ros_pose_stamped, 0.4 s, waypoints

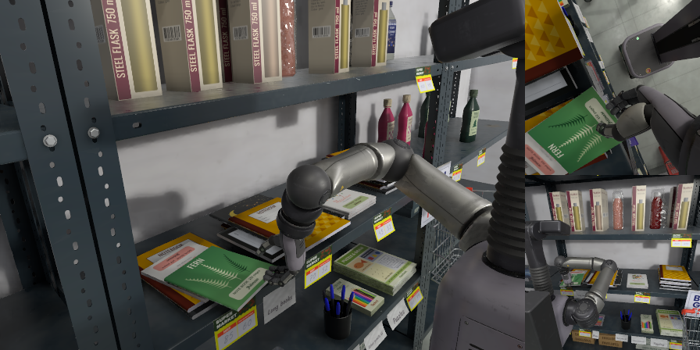R 419 78 77, 82 19 -53, -50 -20 -84, 27, tips 12 19 104, 18 59 105, 3 59 106, -11 60 102. Base. Camera -21 500 459, 68 -66 -32, -70 -71 -5
pose: {position: {x: 0.4186, y: 0.0780, z: 0.0767}, orientation: {x: -0.707, y: 0.516, z: -0.314, w: 0.367}}
gripper: {position: 0.0271}
thumb: {thumb_x: 0.0123, thumb_y: 0.0192, thumb_z: 0.1043}
index: {index_x: 0.0178, index_y: 0.0589, index_z: 0.1052}
middle: {middle_x: 0.0034, middle_y: 0.0590, middle_z: 0.1056}
ring: {ring_x: -0.0109, ring_y: 0.0601, ring_z: 0.1025}
base: {forward: 0.0000, left: 0.0000, turn_left: 0.000}

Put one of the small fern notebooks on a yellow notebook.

pose: {position: {x: 0.4113, y: 0.0749, z: 0.0337}, orientation: {x: -0.674, y: 0.559, z: -0.306, w: 0.374}}
gripper: {position: 0.0270}
thumb: {thumb_x: 0.0124, thumb_y: 0.0192, thumb_z: 0.1044}
index: {index_x: 0.0179, index_y: 0.0586, index_z: 0.1051}
middle: {middle_x: 0.0034, middle_y: 0.0598, middle_z: 0.1055}
ring: {ring_x: -0.0109, ring_y: 0.0600, ring_z: 0.1025}
